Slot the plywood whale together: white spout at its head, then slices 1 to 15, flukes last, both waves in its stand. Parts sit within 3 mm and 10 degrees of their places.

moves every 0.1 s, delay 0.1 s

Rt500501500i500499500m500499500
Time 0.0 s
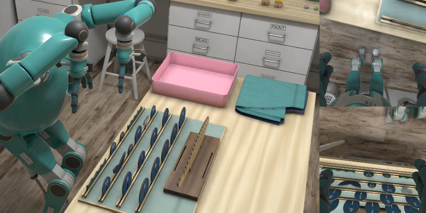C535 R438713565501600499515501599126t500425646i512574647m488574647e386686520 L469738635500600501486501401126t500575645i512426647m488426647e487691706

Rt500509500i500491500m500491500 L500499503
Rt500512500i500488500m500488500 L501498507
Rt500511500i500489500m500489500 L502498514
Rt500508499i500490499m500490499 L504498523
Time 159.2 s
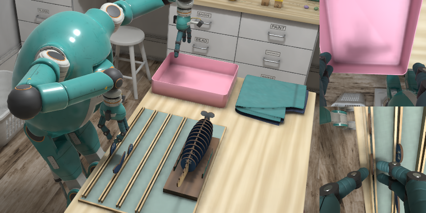C535 R466747556502600502594499467013t500485646i512514646m488515646e411680504 L526723682500600501467501405126t500575645i512426647m488426647e508691749

R498511498e499527495
R499516499t500504499i500497500m500497500e500527496 Le501502499
R500514500t500506500i500496500m500495500e501519497
R501506500i500496500e501510499
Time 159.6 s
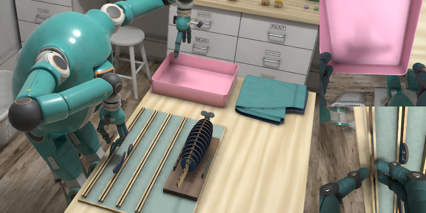C535 R465751555501600502595499467012t500485646i512514646m488514646e410691502 L526723682500600501467501405126t500575645i512426647m488426647e509692749

Rt500505500i500495500m500495500
R500501500t500505500i500496500m500495500
Rt500501500i500495500m500495500
Rt500508496i500495497m500495497
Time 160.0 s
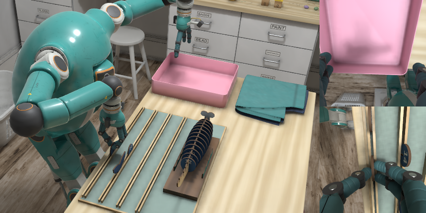C535 R465754555502600502594499467001t500491646i512509647m488509647e411693502 L526723682500600501467501405126t500575645i512426647m488426647e509692749

R500499500t500516491i500489494m500489494
R500491500t500524486i500484491m500484491
R501481499500499500500t500522487
R510474494500492499500m500483492
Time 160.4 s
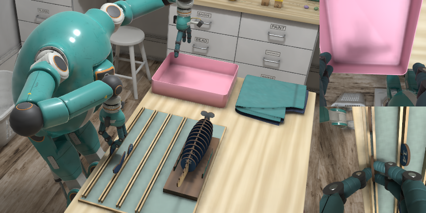C535 R465752555502600502595499467000t500493645i512508646m488508646e411692502 L526723682500600501467501405126t500575645i512426647m488426647e509692749

R521470488500485499500t500521488
R530472484500479500500
R534477482500476500500
R535481481500475499500
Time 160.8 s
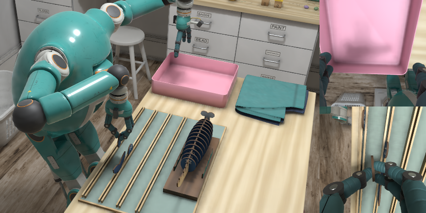C535 R473740550502600502599498487000t500493645i512508646m488508646e415691502 L526723682500600501467501405126t500575645i512426647m488426647e509692749

R535484480499474499500
R536486480499474499500
R536487480500474499500e523497505
R536488480500473498500e521489506
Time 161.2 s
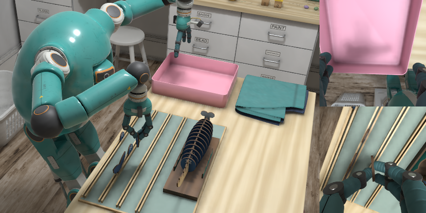C535 R489732541502600502597497526000t500493645i512508646m488508646e426696503 L526723682500600501467501405126t500575645i512426647m488426647e509692749

R536488480500473498500e520490506
R536491480501474499500e524493508
R537491479501474498500e524492509
R537493479500473498500e526495511
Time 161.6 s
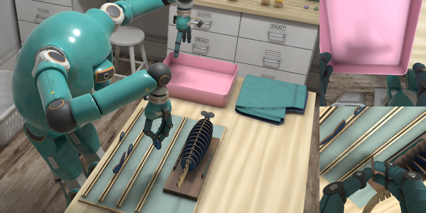C535 R505727532502600504579495561000t500493645i512508646m488508646e436692506 L526723682500600501467501405126t500575645i512426647m488426647e509692749

R536495480500473498500e529493513
R534498481500475499500e527493514
R531502482500477499500e525498514
R523507487500483499500
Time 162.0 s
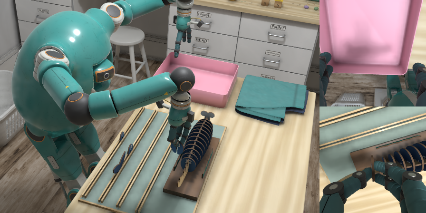C535 R521725523502600506549494587000t500493645i512508646m488508646e449689512 L526723682500600501467501405126t500575645i512426647m488426647e509692749

R513510493500490499500
R506507497500495499500
hold
hold
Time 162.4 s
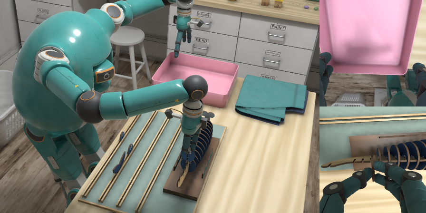C535 R527728519502600506533493594000t500493645i512508646m488508646e455690515 L526723682500600501467501405126t500575645i512426647m488426647e509692749

R499503500498501499500
R498505500
R498508500499501500500
R499510500
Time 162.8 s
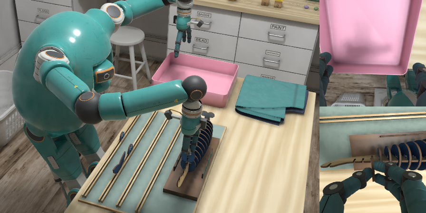C535 R527729519503600505533495594000t500493645i512508646m488508646e454690515 L526723682500600501467501405126t500575645i512426647m488426647e509692749

R500512500
R500511500
R500513500
R500514499
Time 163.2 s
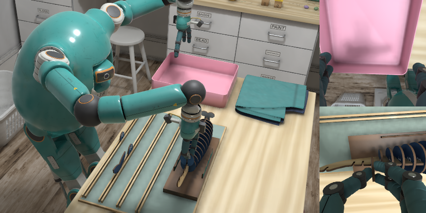C535 R527733519503600504534495594000t500493645i512508646m488508646e453692514 L526723682500600501467501405126t500575645i512426647m488426647e509692749

R500512499
R500509500
hold
hold
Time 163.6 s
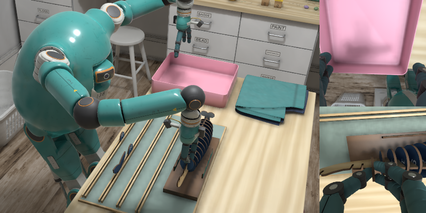C535 R527737519503600504534495594000t500493645i512508646m488508646e453694514 L526723682500600501467501405126t500575645i512426647m488426647e509692749

hold
Rt500511495i500492496m500491496
R500501500t500501500i500499500m500499500
Rt500498500i500501500m500501500
R500499500t500497500i500502500m500503500
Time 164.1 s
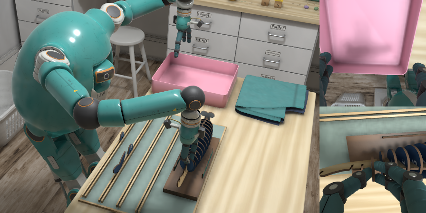C535 R527737519503600504534495594000t500492645i512509646m488509646e453694514 L526723682500600501467501405126t500575645i512426647m488426647e509692749

R500495500t500497500i500504500m500504500
R500489499t500497500m500504500
R499486499t500497500
R497487499t500497500
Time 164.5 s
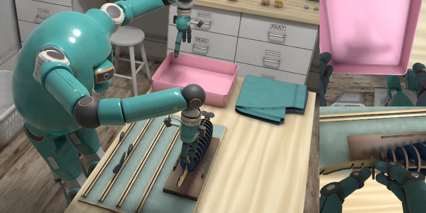C535 R527736519502600504534495594006t500489645i512512646m488512646e453693514 L526723682500600501467501405126t500575645i512426647m488426647e509692749

R493493496t500497500i500501500
R489500493
R491508495
R497513499i500501500
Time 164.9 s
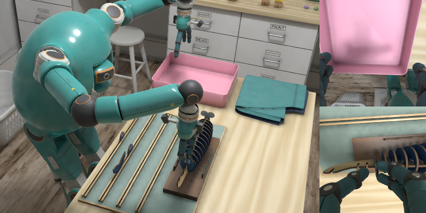C535 R525732518502600504534495594011t500485645i512513646m488514646e450692513 L526723682500600501467501405126t500575645i512426647m488426647e509692749

R500515500m500501500
R500516500
R500514500
R500510500m500503502
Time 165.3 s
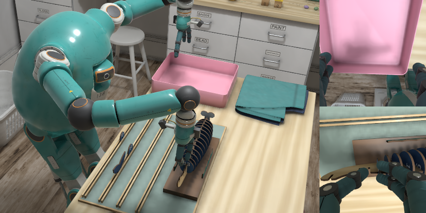C535 R524737517503600504534495594012t500485645i512514646m488513645e449694512 L526723682500600501467501405126t500575645i512426647m488426647e509692749

R500506500
Rm500503502e500498500
Rm500504502
Rm500505503
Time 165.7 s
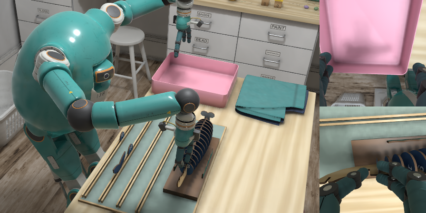C535 R524738517503600504534495594012t500485645i512514646m488512645e449695511 L526723682500600501467501405126t500575645i512426647m488426647e509692749

R499503500
R497495501499502501500
R494488505499506502500m500506503
R485488514500517501500m500502500
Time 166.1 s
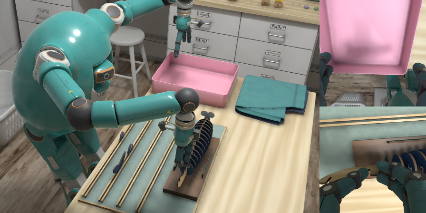C535 R523738517503600504534495594012t500485645i512514646m488513646e448694511 L526723682500600501467501405126t500575645i512426647m488426647e509692749

R475494522500527501500m500498499
R470502526499531501500
R469506527499532501500m500498499
R470510527500533501500
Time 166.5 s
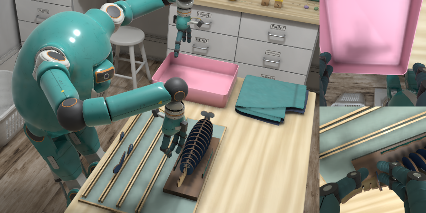C535 R514735526503600502565496576013t500485645i512514646m488516647e441692508 L526723682500600501467501405126t500575645i512426647m488426647e509692749

R470511526501533501500e480496494
R470512526501532501500e481495495
R470513527501533501500e484497496
R470516527501533501500e487499497
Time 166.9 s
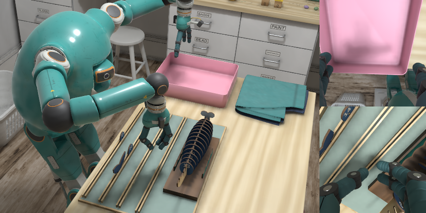C535 R501739538504600502593496537013t500485645i512514646m488515647e432691505 L526723682500600501467501405126t500575645i512426647m488426647e509691749

R471515525500532501500
R473513524500530501500
R475513523501528501500
R481510517501521501500
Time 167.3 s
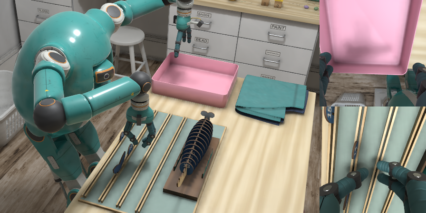C535 R488746549503600501599497490013t500485645i512514646m488515647e426690504 L526723682500600501467501405126t500575645i512426647m488426647e509692749

R487507510501514501500
R494504505500507500500
R498501502500502500500
hold
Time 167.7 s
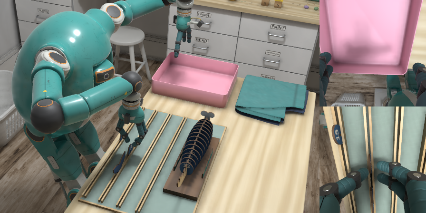C535 R482750555503600501594497467013t500485645i512514646m488515647e425691503 L526723682500600501467501405126t500575645i512426647m488426647e509692749

hold
R499502500
R497505500500500501500
R497511500
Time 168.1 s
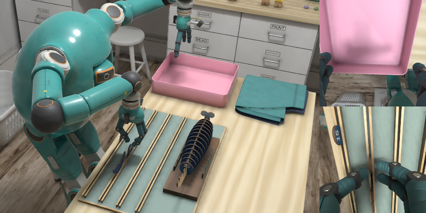C535 R481750555503600501594498467013t500485645i512514646m488515647e425691503 L526723682500600501467501405126t500575645i512426647m488426647e509692749

R499515500t500504500i500497500m500496500
R500513500t500505500i500496500m500495500
R500507500i500496500m500495500
R500503500t500505500i500496500m500495500
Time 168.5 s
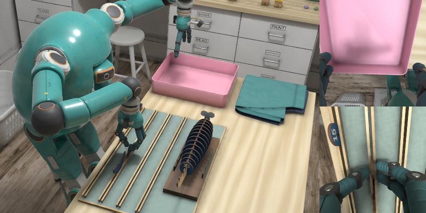C535 R481755555502600501594499467008t500487645i512512646m488512647e425693503 L526723682500600501467501405126t500575645i512426647m488426647e509692749

Rt500505500i500496500m500495500
Rt500502500i500496500m500495500
Ri500499500m500498499
R500498500t500510495i500494497m500492496
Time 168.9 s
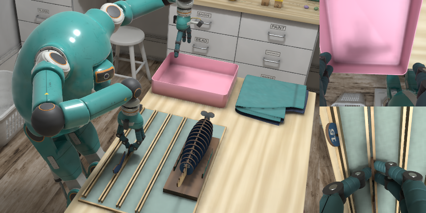C535 R481756555502600501595498467001t500491646i512509647m488508647e425694503 L526723682500600501467501405126t500575645i512426647m488426647e509692749

R500490500t500519490i500488494m500487493
R502480498500498500500t500523487i500484492m500482491
R511475490500489500500
R521475481500479500500i500484492
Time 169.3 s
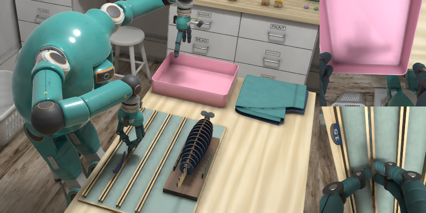C535 R481751555502600501595498468000t500492645i512508646m488507646e425692503 L526723682500600501467501405126t500575645i512426647m488426647e509692749

R528477477500474499500
R529480475500472499500
R529481474500471499500e511497503
R529483474500470499500e514497504
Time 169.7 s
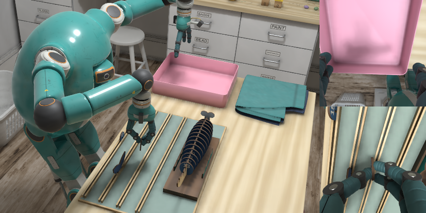C535 R492741545503600502600497504000t500493645i512508646m488507646e428690504 L526723682500600501467501405126t500575645i512426647m488426647e509692749

R530485475500470499500
R530486475500471499500
R530486474500471498500
R530487473500470498500
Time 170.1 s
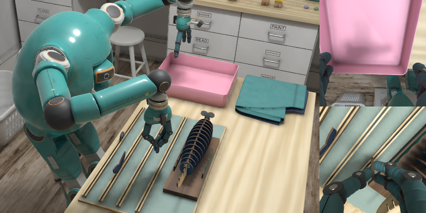C535 R505734534502600503588496547000t500493645i512508646m488507646e435690506 L526723682500600501467501405126t500575645i512426647m488426647e509692749

R530489473501470498500
R530491474501470498500
R528495476500471499500
R525499478500474499500
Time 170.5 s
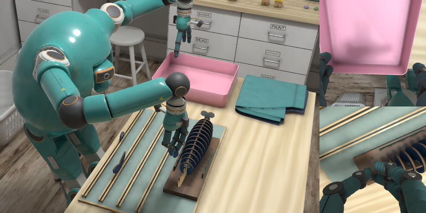C535 R518728522503600506559494580000t500493645i512508646m488507646e445691510 L526723682500600501467501405126t500575645i512426647m488426647e509692749

R518505484500482499500
R511509490500489499500
R505507495499495499500
hold
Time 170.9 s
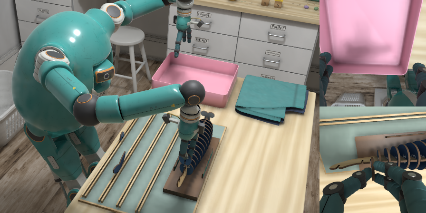C535 R526730514502600507534493594000t500493645i512508646m488507646e453692514 L526723682500600501467501405126t500575645i512426647m488426647e509692749

hold
hold
R498503501500499500500
R498506501500498499500
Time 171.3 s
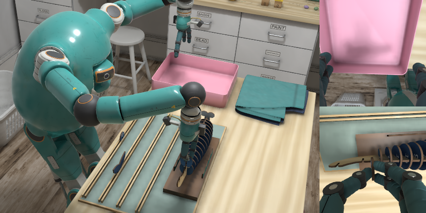C535 R526731514502600506533494594000t500493645i512508646m488507646e453692514 L526723682500600501467501405126t500575645i512426647m488426647e509692749

R499509500
R499512500501500500500
R500514501e498503499
R500515500
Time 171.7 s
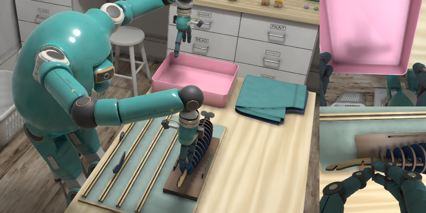C535 R526734514503600506531493595000t500493645i512508646m488507646e451694513 L526723682500600501467501405126t500575645i512426647m488426647e509692749

R500513500
R500511500
R500507500
hold
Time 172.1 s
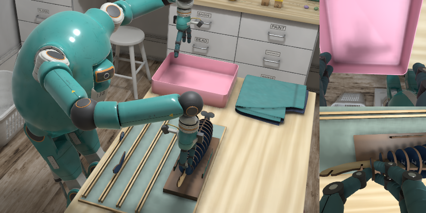C535 R526738514503600506531493595000t500493645i512508646m488507646e451695513 L526723682500600501467501405126t500575645i512426647m488426647e509692749

hold
R500503500t500511495i500491496m500491496
R499502500t500499500i500499500m500499500
Rt500498500i500501500m500501500
R500500500t500498500i500503500m500503500
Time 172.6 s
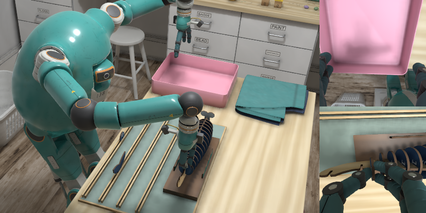C535 R526739515503600506531493595000t500491645i512509646m488508647e451695513 L526723682500600501467501405126t500575645i512426647m488426647e509692749

R500494499t500497500i500504500m500504500
R500488500t500495500i500505500m500505500
R499486500
R498487499i500502500
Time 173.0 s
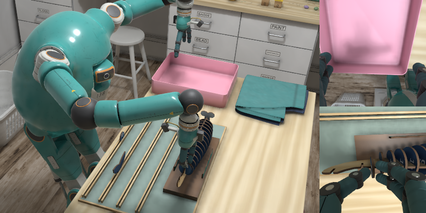C535 R525736514503600506531493595009t500487645i512513646m488513647e451694513 L526723682500600501467501405126t500575645i512426647m488426647e509692749

R493492495
R488499493t500499500
R491506495
R497509498
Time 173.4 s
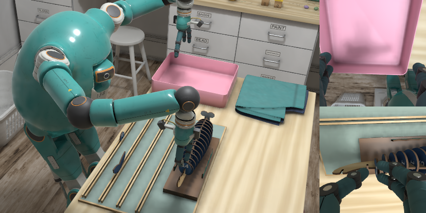C535 R522733512503600506531493595012t500485645i512515646m488514647e448692512 L526723682500600501467501405126t500575645i512426647m488426647e509692749

R500510499
R499513499
R499516499
R500514500m500502501
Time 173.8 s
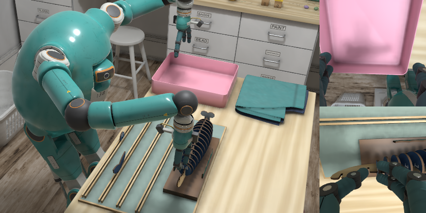C535 R522737512503600507531493595012t500485645i512515646m488513646e447694511 L526723682500600501467501405126t500575645i512426647m488426647e509692749

R500511500m500502501
R500509500m500503501
hold
R499506499m500504502
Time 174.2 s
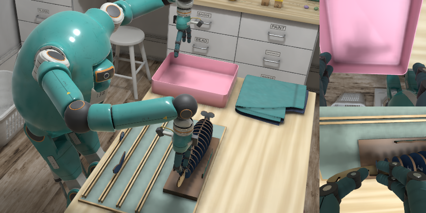C535 R522739513504600507531493595012t500485645i512515646m488513645e447695510 L526723682500600501467501405126t500575645i512426647m488426647e509692749

Rm500504503
Rm500505503
R499505499
R497499502499502501500m500505503
R493493507499506502500m500505504
